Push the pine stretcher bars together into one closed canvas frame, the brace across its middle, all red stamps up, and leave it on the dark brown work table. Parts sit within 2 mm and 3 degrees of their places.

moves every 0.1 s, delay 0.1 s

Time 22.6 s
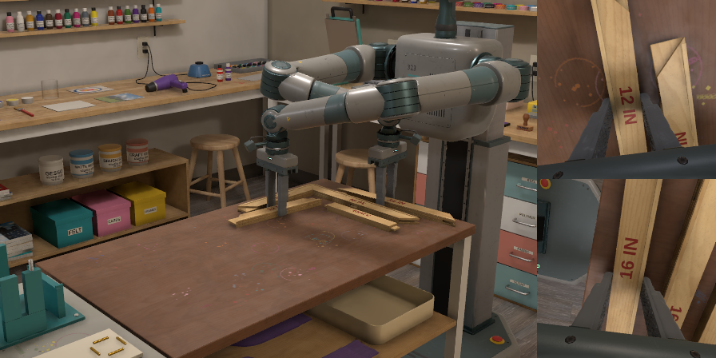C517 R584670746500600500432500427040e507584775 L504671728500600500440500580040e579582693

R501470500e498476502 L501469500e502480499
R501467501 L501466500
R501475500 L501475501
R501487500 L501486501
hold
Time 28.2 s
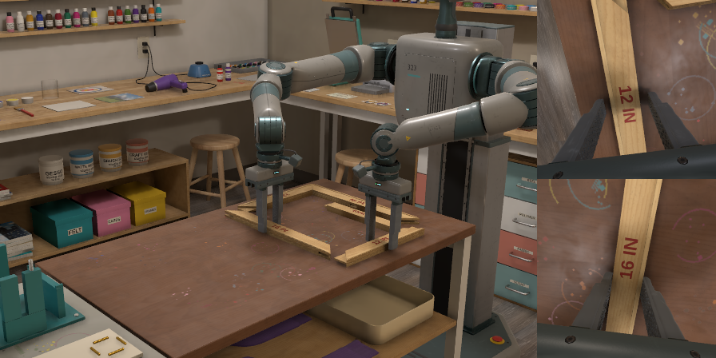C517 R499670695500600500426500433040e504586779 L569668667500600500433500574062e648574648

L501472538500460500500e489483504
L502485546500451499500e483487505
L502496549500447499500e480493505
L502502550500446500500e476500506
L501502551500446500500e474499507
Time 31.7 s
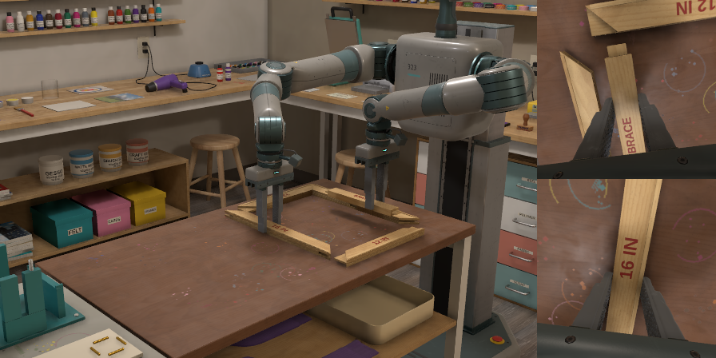C517 R499670695500600500426500433040e504586779 L570659708500600500426500433033e630568653

hold
L500499514500490500500
L499499527500480500500e480498509
L497499543500468500500
L494499552500460500500
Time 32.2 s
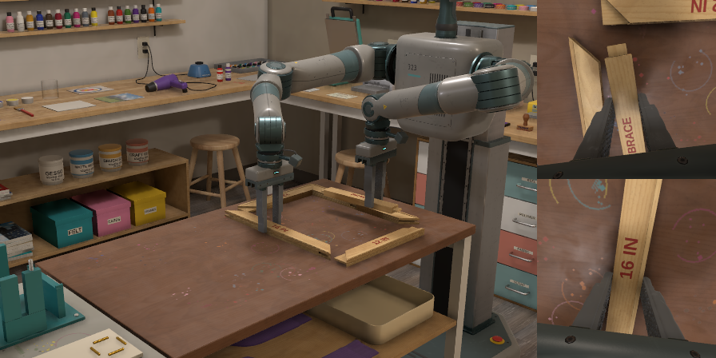C517 R499670695500600500426500433040e504586779 L570659713500600500436500423033e627567655

L490499552500453500500
L484499545501450500500
L475499529501448500500
L466499512501448500500e476504515
L457499493500447500500e484503510
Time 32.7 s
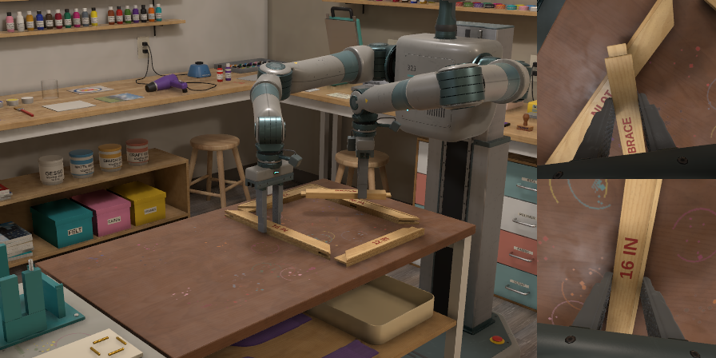C517 R499670695500600500426500433040e504586779 L563659731500600500501500400033e610568664

L451501479500448501500e488504508
L455512475500456501500
L463525477500466501500
L478531486499479501500
L489528493
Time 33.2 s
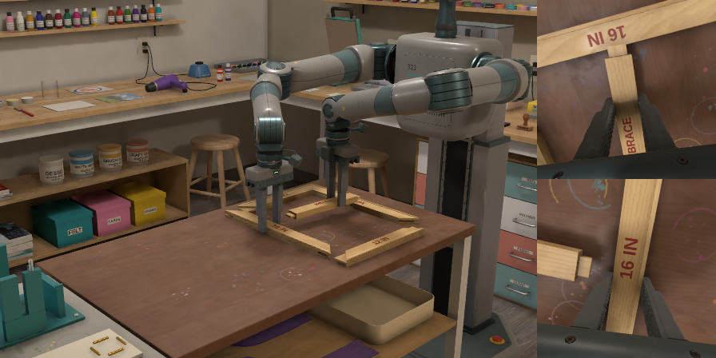C517 R499670695500600500426500433040e504586779 L545664724501600501562500422033e604572668

L497517498
L500508500
hold
hold
L501499501500500500500
hold
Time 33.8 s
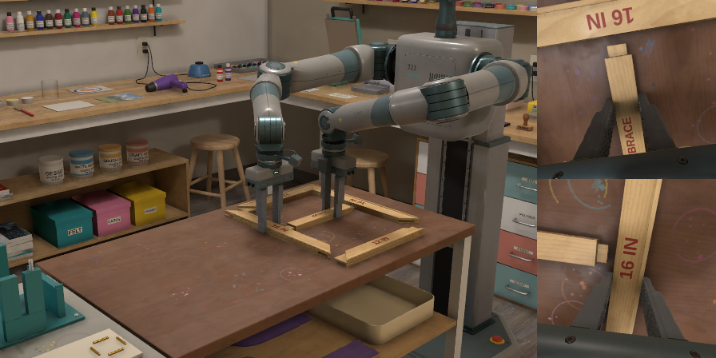C517 R499670695500600500426500433040e504586779 L543670722500600500566500425033e603577668

L500499499
L498500497
R501500501 L495500495
L493500494
L493500494
R502500502 L493500493
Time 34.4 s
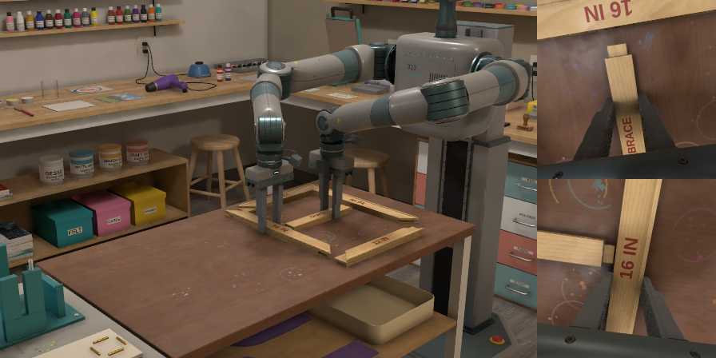C517 R499670695500600500426500433040e504586779 L541670721500600500566500425033e603577668

R503500503 L493500493
R504500504500499500500 L491500492
R505500504500498499500 L491500492
hold
R504500502501498499500 L497500497
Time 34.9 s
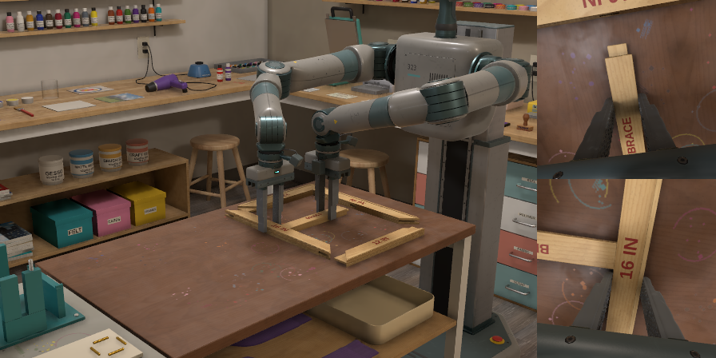C517 R499670696499600499426499433040e503585780 L538670718501600500566500425033e602578669

R502500501501499499500 L499500499
R501500500 L500500500
hold
hold
hold
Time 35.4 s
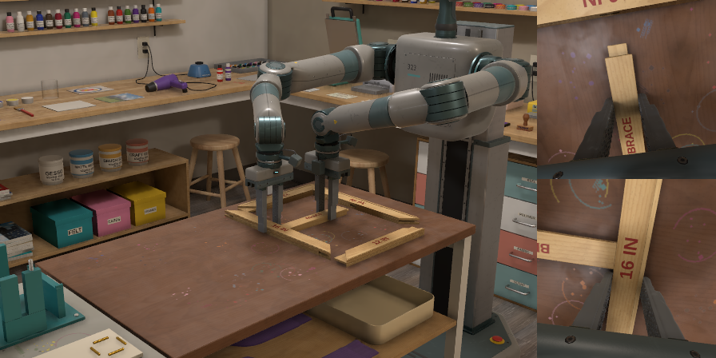C517 R499670695500600500426500433040e504586779 L538670718501600500566500425033e602578669

R501500500500500500500
L499500501
hold
hold
hold
L501499500500500500500
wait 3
L500499501500500500523
hold
hold
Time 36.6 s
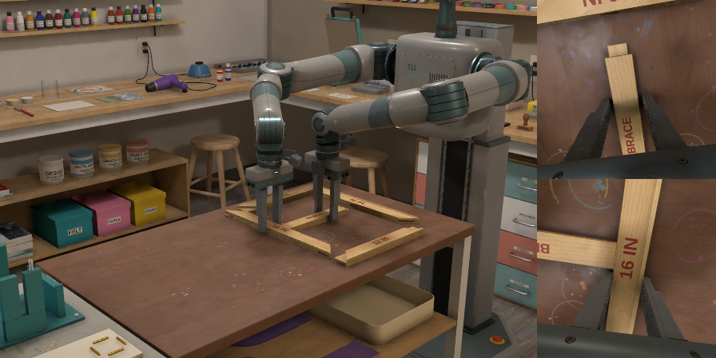C517 R499670695500600500426500433040e504586779 L538670718501600500567500425056e602578668

hold
L501495500
L500485500500500501500
L501474494499500501506
L505467478
L509469459
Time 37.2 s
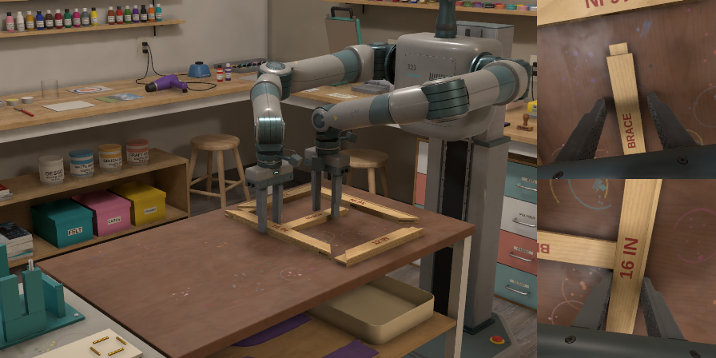C517 R499670695500600500426500433040e504586779 L538666718500600500567500425062e603576668

L513480442e537489476
L515491432e540498475
L517500427e542501476
L517502425
L517503425
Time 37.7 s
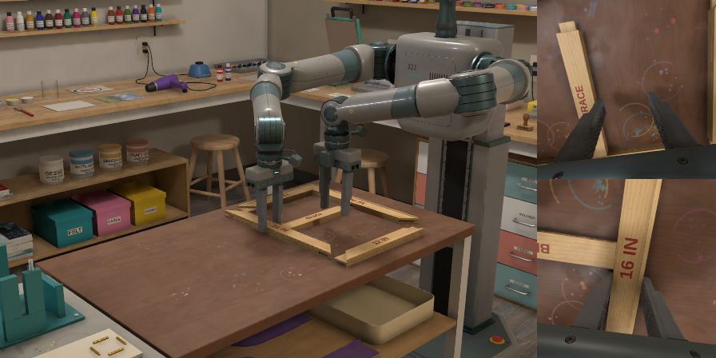C517 R499670695500600500426500433040e504586779 L543659694500600500567500425062e618571659

L517502426
L516503428
L515502434e523505491
L512502445e516505494
L509500461e508501497
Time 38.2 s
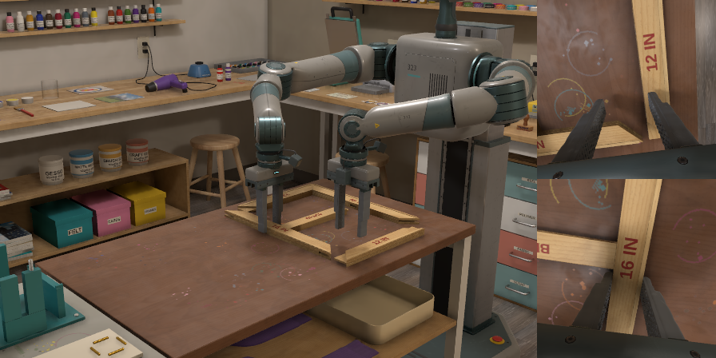C517 R499670695500600500426500433040e504586779 L550660663500600500566500425062e632574652

L505500479e503503499
L502499492e500503500
Le497501501
hold
hold
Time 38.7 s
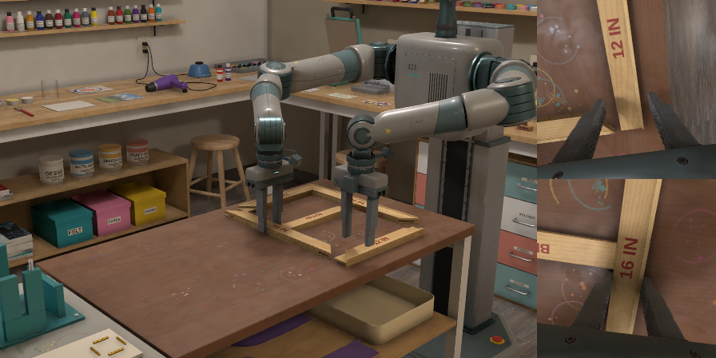C517 R499670695500600500426500433040e504586779 L552661652500600500566500425062e636574651

L500509501
L500519501
L500526500
L500524500
L500515501
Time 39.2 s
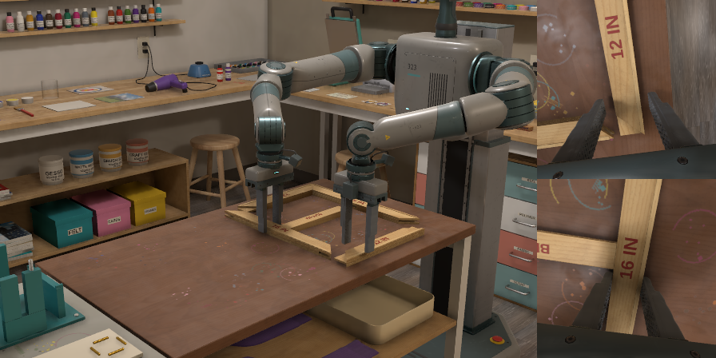C517 R499670695500600500426500433040e504586779 L552666652500600500567500425062e635577651

hold
hold
hold
L500499501500499500460
L500499501500499500460
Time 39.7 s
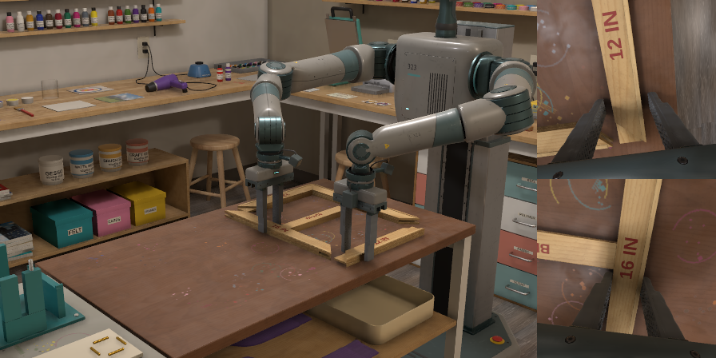C517 R499670695500600500426500433040e504586779 L552670652500600500567500425061e634580651

L500499501500500500460
L501499501500500500490
L501499501500500500490
L501499501500500500490
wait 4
L499499504
L497500506
L494500509500501500500
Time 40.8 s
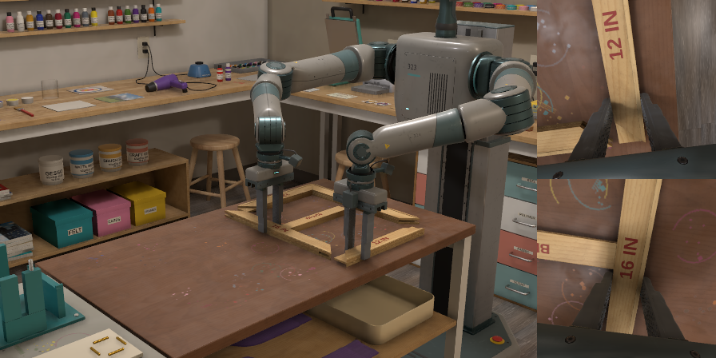C517 R499670695500600500426500433040e504586779 L552670652500600500567500426039e635580651

L493500510
L492500511
L491500512
L489500514
L486500517
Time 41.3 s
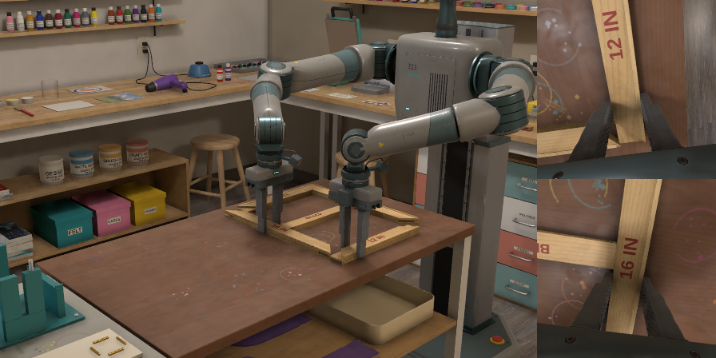C517 R499670696500600501426500433040e504586779 L550670655501600499567499426039e632580652

R504500498 L484500519e484501506
R505500497 L485500519e484501506
R506500496 L486500517e486501506
R507500495 L487500516
L490500513
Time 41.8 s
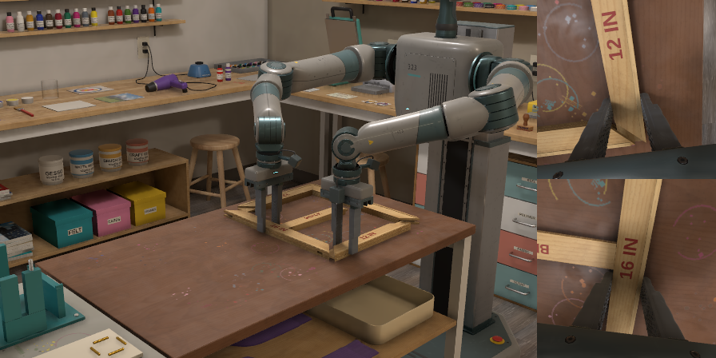C517 R498670696499600501426500433040e504586779 L545670660501600499568498427040e627579654

hold
R506500496 L495500509
R504500499 L498500505
L499500504
R503500500
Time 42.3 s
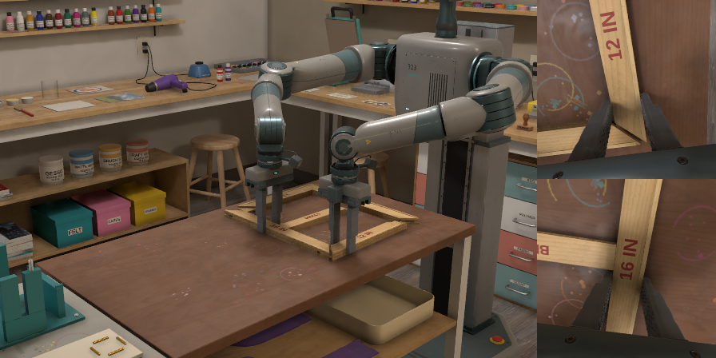C517 R499671696499600502426500433040e504586778 L544670661501600499568499427040e625579655

hold
hold
R505500498 L497500505500504501500
R506500496 L495500507500506501500
R508500494 L492500511
R510500492 L489500515
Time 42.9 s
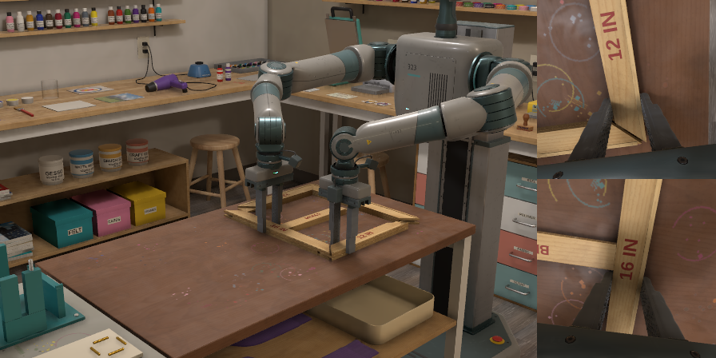C517 R499671695499600501426500433040e504586778 L544670661501600499567499425040e626579654

L488500515501504501500
R509499493 L490500513
R504499499 L496500507
R502499502 L499500503
R502499503 L500500502
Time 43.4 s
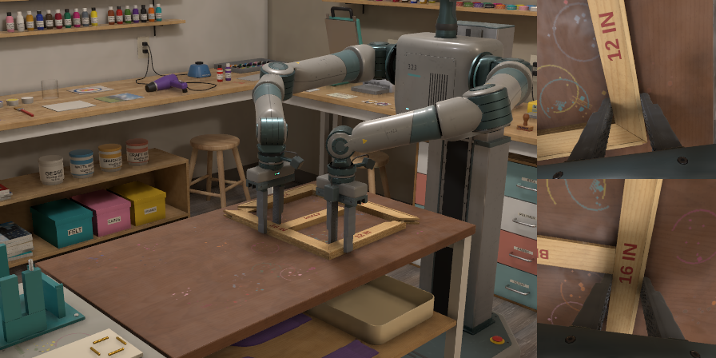C517 R499671695498600502426500433040e505586777 L543670662502600498565498424040e624579655

hold
R501499502
hold
hold
L500500501501501500522
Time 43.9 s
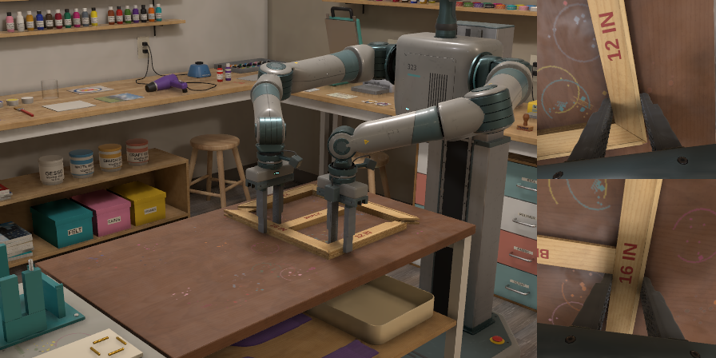C517 R499671695500600501425500433040e504586779 L543670663500600499564499423040e625580655

hold
hold
hold
L501491501
L501479501
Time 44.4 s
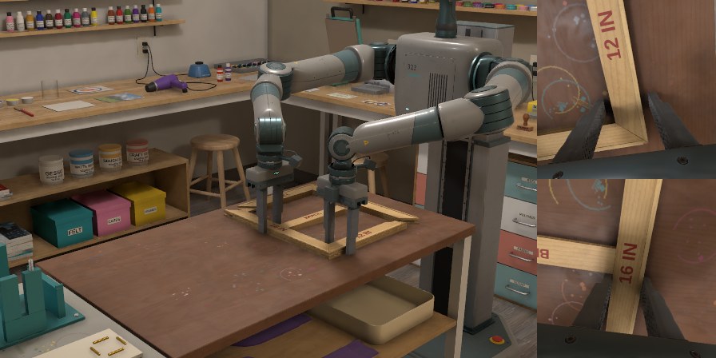C517 R499671695500600501426500433040e504586779 L542670663500600500564500423062e625580655

L503469512499506500500
L506465532500516500500e502480500
L510472554500527500500e498480502
L512484569500535500500
L514495578500539500500
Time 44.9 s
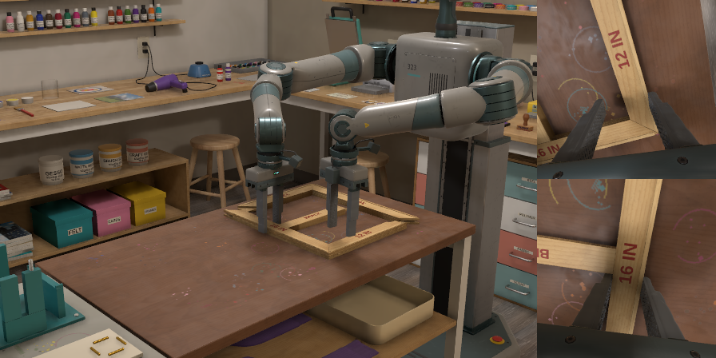C517 R499671695500600501426500433040e504586779 L544660671500600500551500414062e626573655

L515501581500540499500
L515502582500541499500e474500513
L515503582501541499500e471500515
L515502582501541500500
L515502581501541500500
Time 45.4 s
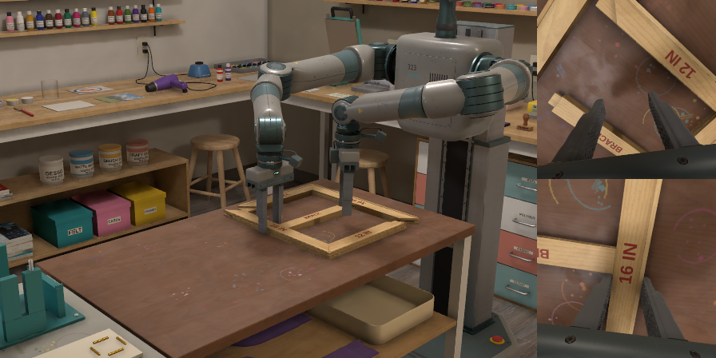C517 R499671695500600500426500433040e504586779 L550659705500600499494499400062e618571659

L515502581500541500500
L515502579500540499500
L513502572500536499500e458501532
L511502559501529499500
L508501540501520500500
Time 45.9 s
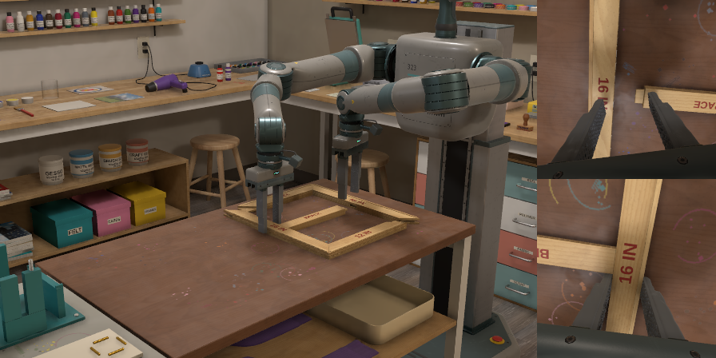C517 R499671695500600500426500433040e504586779 L556660738500600499439499421062e601572670

L505500521
hold
hold
hold
hold
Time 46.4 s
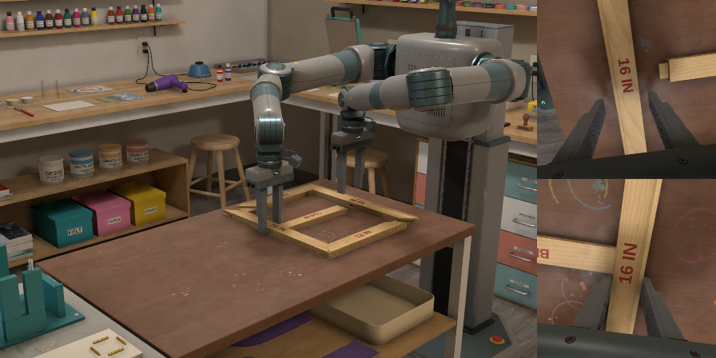C517 R499671695500600500426500433040e504586779 L558661748500600500426500433062e595572675

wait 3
L501500500
hold
hold
L501509501
L501519501
L501526501
L501524500
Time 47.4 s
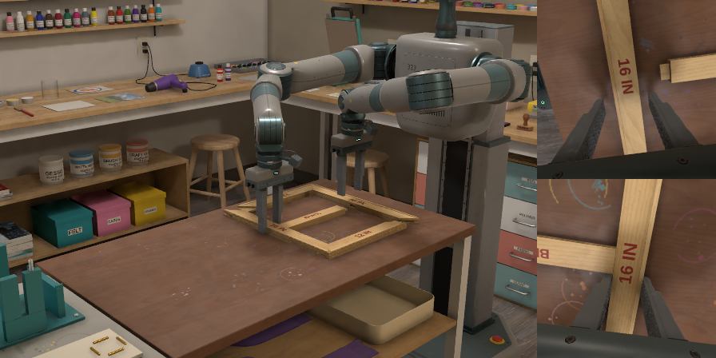C517 R499671695500600500426500433040e504586779 L558664748500600500426500433062e595574675

L501516500
hold
hold
hold
L501499501500500500460
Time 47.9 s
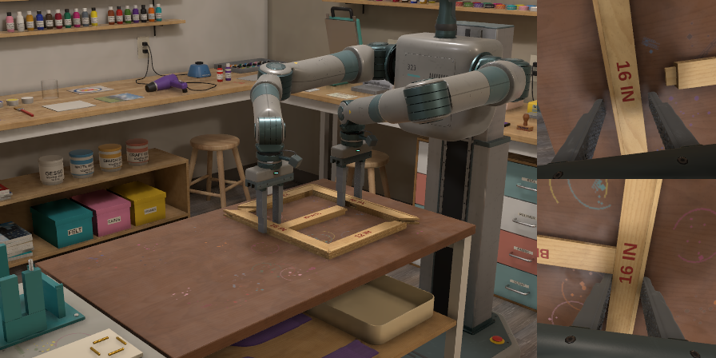C517 R499671695500600500426500433040e504586779 L558670748500600500426500433062e594579675

L501499501500500500460
L501499501500500500460
L501499501500500500490
L501499501500500500490
L501499501500500500490
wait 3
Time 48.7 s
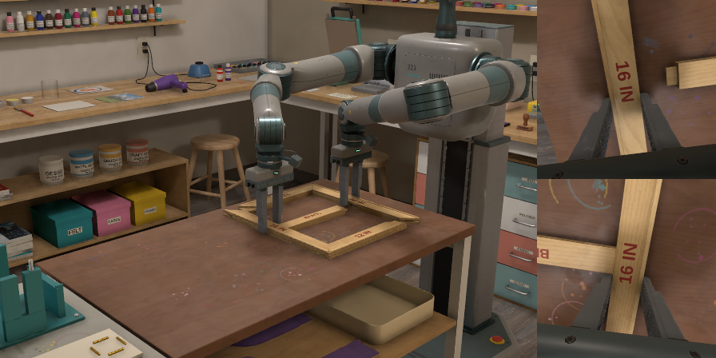C517 R499671695500600500426500433040e504586779 L558670748500600500426500433040e594579676

hold
R504499498
R507500496 L501500500
R509500497
R509500501
R508500504
R507500506500499500500
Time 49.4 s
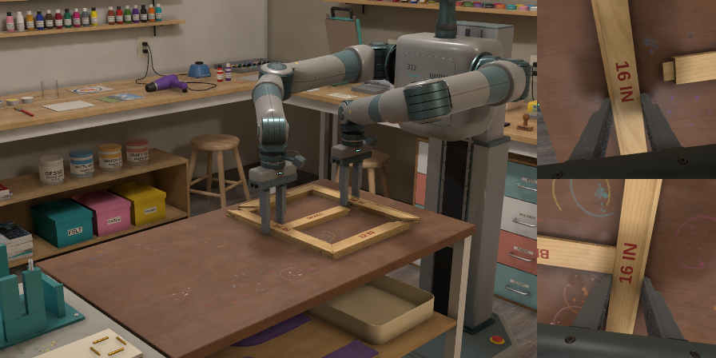C517 R502671695500600500426500433040e504586778 L558670748500600500426500433040e594579676

R507500508
R508500510
R508500510
R507500510500499500500
hold
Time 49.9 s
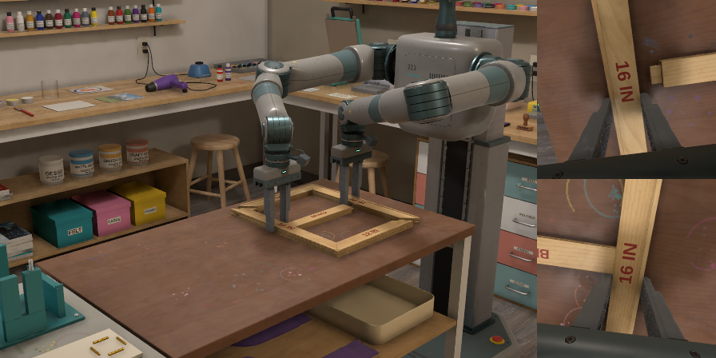C517 R504671698500600500426500433040e502585781 L558670748500600500426500433040e594579675

R503500504
hold
hold
R503500503
R505500504500498500500
R506500505
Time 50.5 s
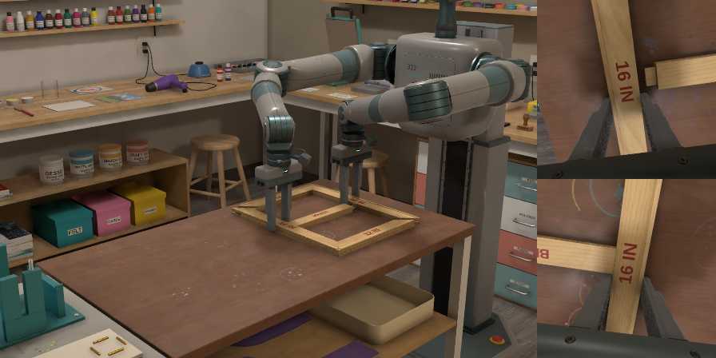C517 R505671699500600500426500432040e501585782 L558670748500600500426500433040e594579676

R506500506
R507500507
R508500508
R507500507
hold
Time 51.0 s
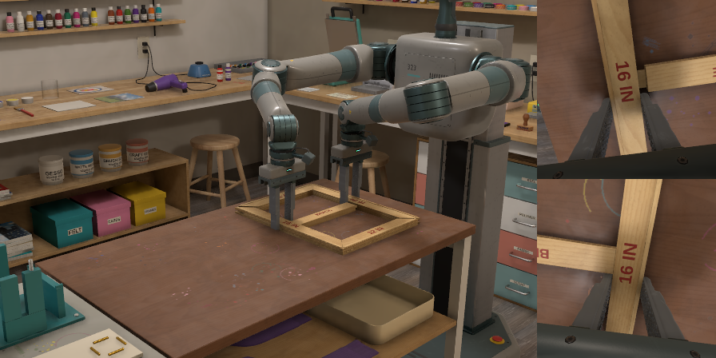C517 R508671701500600500427500432040e500585784 L558670748500600500426500433040e594579675

R502500502
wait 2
R502500502500500500500 L499500499
R504500503 L497500498
R508500506 L496500496
R510500508 L496500496
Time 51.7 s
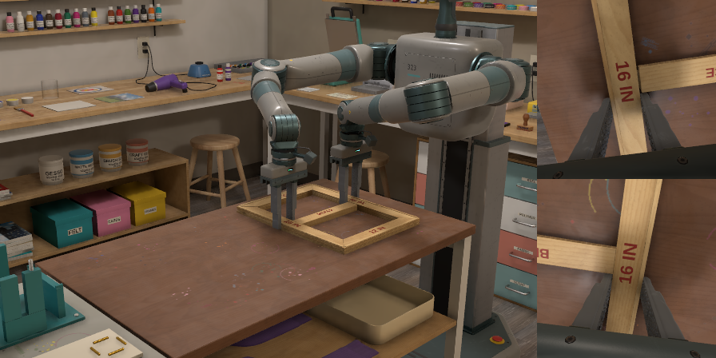C517 R509671702500600500426500432040e499584785 L558670748500600500426500433040e594579675

R510500508
R509500507
R506500504 L498500498
R503500501 L500500500
R502500500
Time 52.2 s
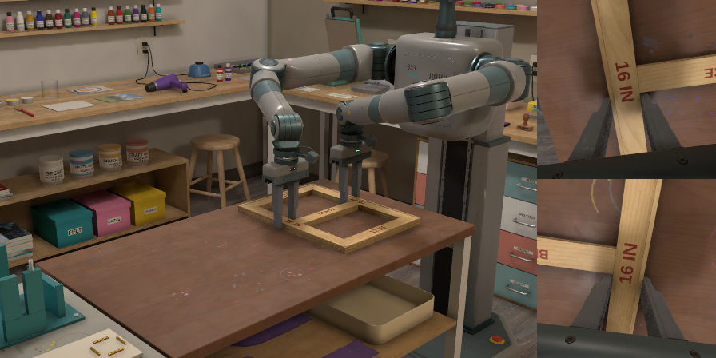C517 R509671703499600499426498433040e499584786 L558670748501600501426502433040e594579675

hold
L500500500
hold
hold
R501499500500500500500
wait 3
R501499500500500500512 L500500500499500501522
hold
hold
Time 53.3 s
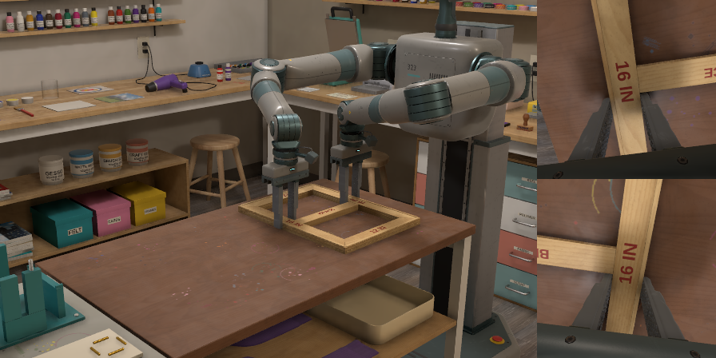C517 R510671703500600500426500432044e499584786 L558670748500600500426501433046e594580675

hold
R501494501 L501494501
R501482501 L501482501
R498468505 L504468497
R491453513 L512454488
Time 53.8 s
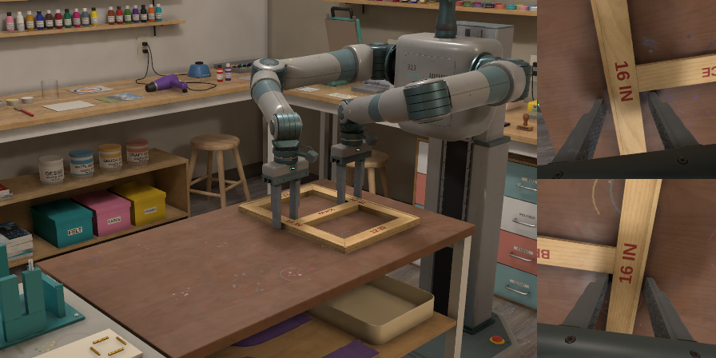C517 R510669703500600500426500432052e499583786 L558669748500600500426500433062e594578676

R481446524 L522447477
R472447534 L531449466
R468455539 L535456463
R470465536 L531465466e547476472
R477475528 L524475474e536482481
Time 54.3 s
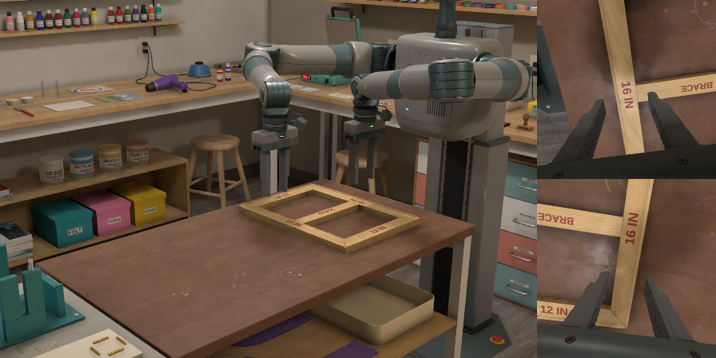C517 R501649713500600499426499432052e493572798 L567649738499600500426499433062e608564666

R487486516 L514486485
hold
hold
hold
R501499501
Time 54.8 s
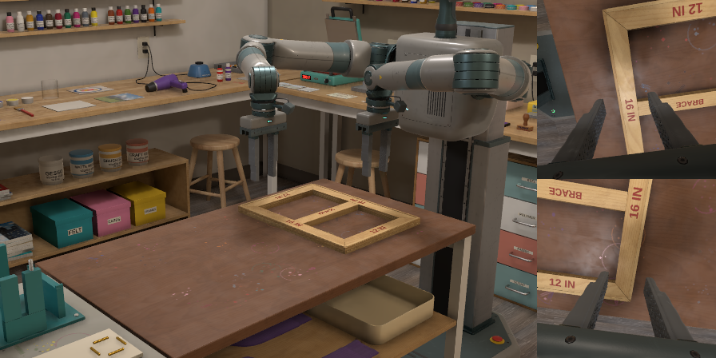C517 R495643720500600500426500432052e490568805 L573643731500600500426500433062e617559661

hold
hold
hold
hold
hold
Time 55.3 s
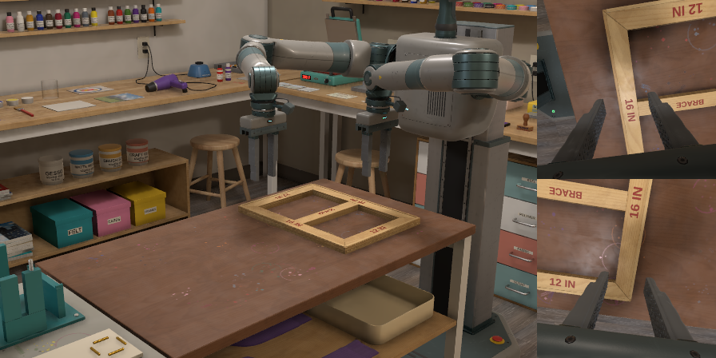C517 R495643720500600500426500432052e490568805 L573643731500600500426500433062e617559661

hold
hold
hold
hold
hold
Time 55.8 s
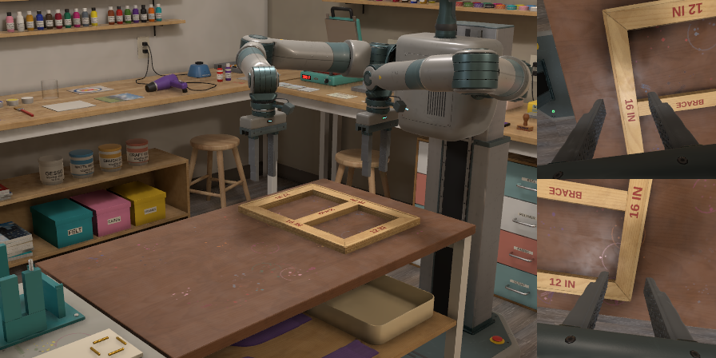C517 R495643720500600500426500432052e490568805 L573643731500600500426500433062e617559661

done
